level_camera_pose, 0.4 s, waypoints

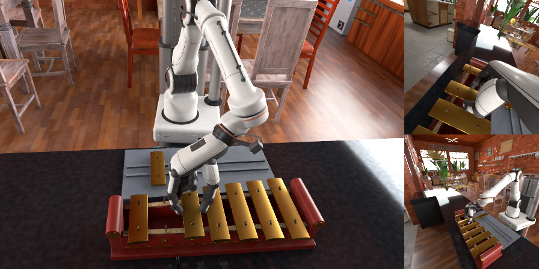R 21 607 463, 4 95 -30, -99 -1 -15, 23, tips 21 36 176, 21 97 178, 9 64 89, -15 61 79, -32 59 72. Base. Camera 711, 5 62 78, 100 -8 0
R505652366504595470401499485023t500500500i500500500m500500500r500500500l500500500 B500500500

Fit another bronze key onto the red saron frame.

R505656366504595469401499485007t503533489i506468489l501500500
